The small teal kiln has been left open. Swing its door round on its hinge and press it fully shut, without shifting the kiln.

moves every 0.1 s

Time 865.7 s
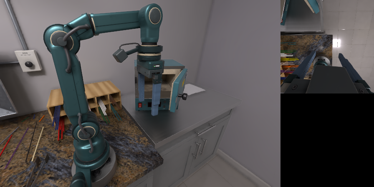C526 R507553333500600500540500408080

R500500500500500500460
R504500501502498498460
R511500503505496494460
R520499507509492490460
R530499510512490487500
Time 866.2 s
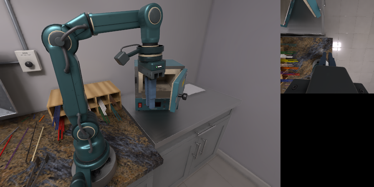C526 R511553334506600506545502411000

R538499512513488485500
R544499514514487483500
R547498515514487482500
R549498516515487482500
R550498515515487482500
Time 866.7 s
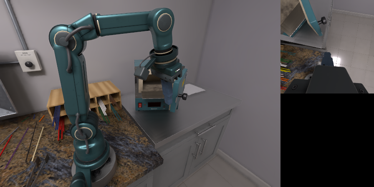C526 R528553340524593527561507421000

R550498515515487483500
R548498515515487482500
R546498514515487482500
R540498512514488483500
R534498510513489485500
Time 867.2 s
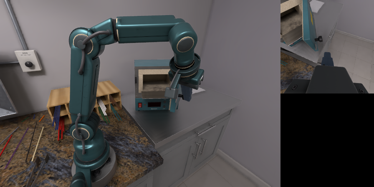C526 R546552346537579550575506434000

R524498507509492488500
hold
R506499502503498496500
hold
hold
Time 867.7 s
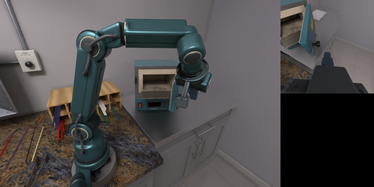C526 R550552347540572557579504439000

hold
R500501501
R502505508503497497500
R505509516506495493500
R509514525508493491500
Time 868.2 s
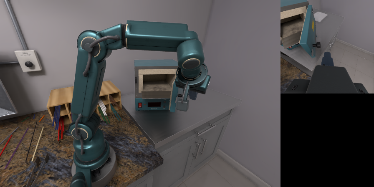C526 R551553350541568561581503441000

R511518531509492490500
R512520532507493492500
R511519530505495494500
R506516524
R500512519
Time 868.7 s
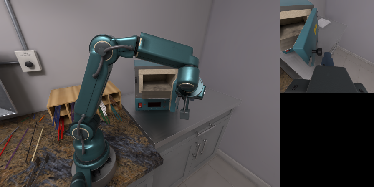C526 R555560361542559569585500448000

R492507514501498499500
R485503511500497500500
R477501510500495500500
R470500511500493500500
R462501515500491500500
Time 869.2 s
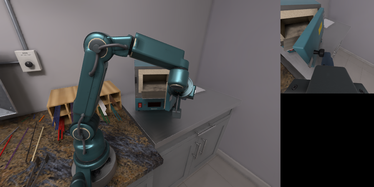C526 R548561365539559571588500452000

R457501519500489500500
R453501525500488500500
R451501529500487500500
R451502533500487500500
R453502536500487501500
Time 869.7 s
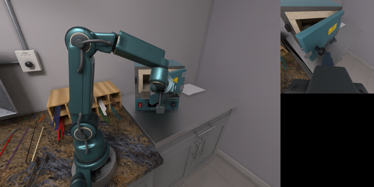C526 R532562374529559576594499465000

R456501540500487501500
R459501543500487501500
R464500545500487500500
R468500544500488500500
R474500541501489500500
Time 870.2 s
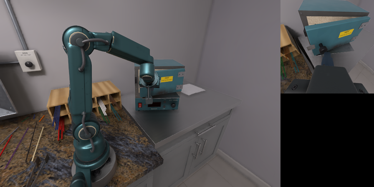C526 R515562392514559579598500483000

R479500538501490500500
R484500533501492500500
R488499528500493500500
R491499523500494500500
R493500518
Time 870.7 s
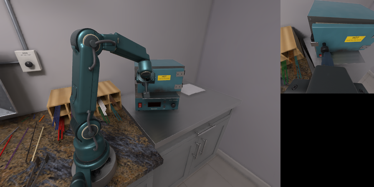C526 R510562403506559581600500492000

R495500514500497500500
R497500510500498500500
R498499507
hold
hold
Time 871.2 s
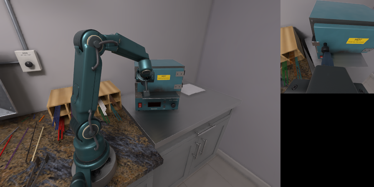C526 R509562407504560580600500495000

hold
R500498496
R500497488
R501494476500500500500
R501491465
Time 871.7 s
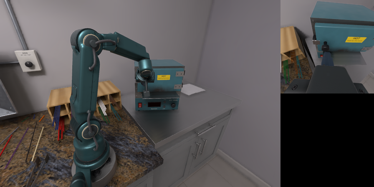C526 R509561404504559581600500495000

R501488458
R500487455500500500540
R500488458500500500540
R500490465500500500540
R500493477500500500540
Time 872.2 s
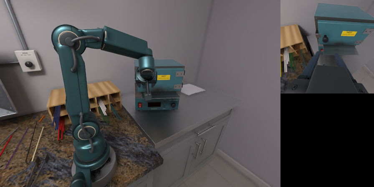C526 R509556387504559581600500495067

hold
hold
hold
hold
hold
hold
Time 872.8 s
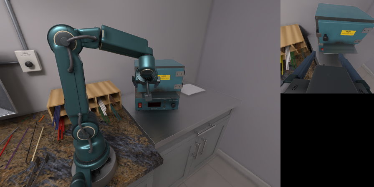C526 R509556385504559581600500495080

hold
hold
hold
hold
hold
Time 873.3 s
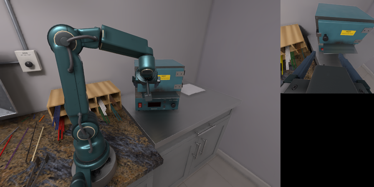C526 R509556385504559581600500495080

hold
hold
hold
hold
hold
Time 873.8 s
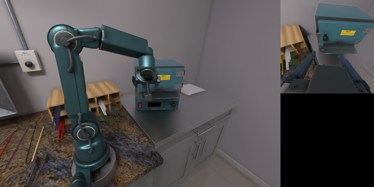C526 R509556385504559581600500495080

done
